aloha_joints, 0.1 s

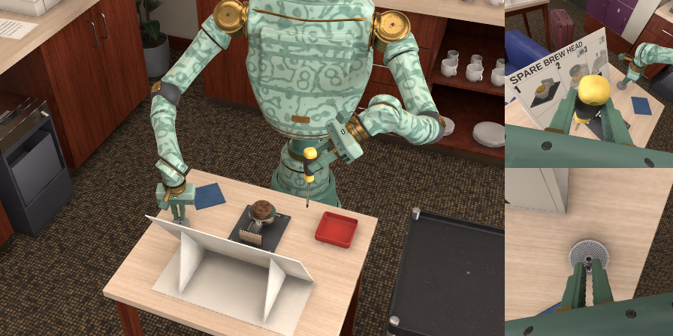R joints 41 39 -51 77 85 -101 -133, 471 -319 46, -2 -1 -100, 18 -98 0, 10. L joints 55 28 -29 99 104 -92 8, 542 85 399, 34 -75 -56, -91 -42 2, 32. Torso joints 457. Base. Camera 1627 203 1342, -73 -18 -66, -22 97 -2
[0.967, 0.483, -0.510, 1.723, 1.817, -1.611, 0.144, 0.29, 0.715, 0.684, -0.882, 1.336, 1.475, -1.760, -2.327, 0.09, 0.457, 0.000, 0.000, 0.000]

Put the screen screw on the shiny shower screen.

[0.967, 0.483, -0.510, 1.724, 1.818, -1.610, 0.144, 0.00, 0.713, 0.674, -0.884, 1.316, 1.462, -1.744, -2.341, 0.06, 0.457, 0.000, 0.000, 0.000]
